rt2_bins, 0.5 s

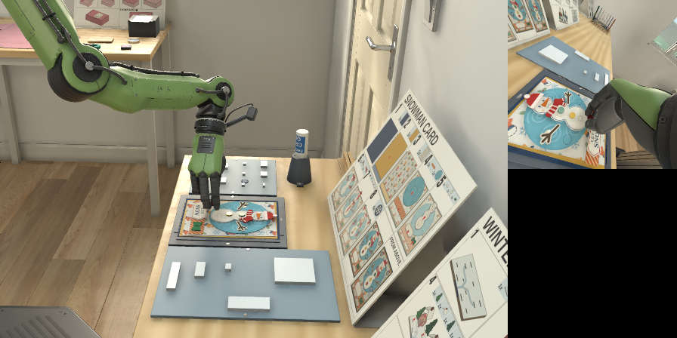R 333 -472 41, 1 -3 -100, -81 -59 1, 5, tips 15 36 124, 24 56 125, 7 56 125, -10 42 57. Base. Camera -357 -1271 645, 64 63 -45, 71 -70 2

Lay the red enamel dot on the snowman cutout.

0 129 129 128 128 128 128 255 128 128 128 128 128 128 128 128 128 128 128 128 129 128 128
